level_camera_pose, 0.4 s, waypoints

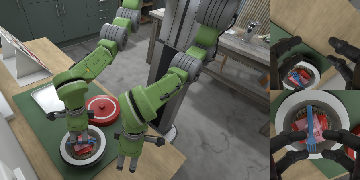R -143 563 338, 0 100 1, -20 -1 98, 22, tips 18 -19 131, 18 19 131, -18 19 131, -18 -18 130. L 34 521 243, -1 100 1, -15 1 -99, 44, tips 18 30 147, 18 -30 147, -18 -30 146, -18 30 146. Base. Camera 691, 7 68 73, 99 -11 0
R464641334500600501480499598022t500500500i500500500m500500500r500500500 L508630311499600501485501401044t500500500i500500500m500500500r500500500 B500500500

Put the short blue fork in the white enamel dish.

R460649331500600499479500598022t500500501 L508630311500600501485501401044r500501500
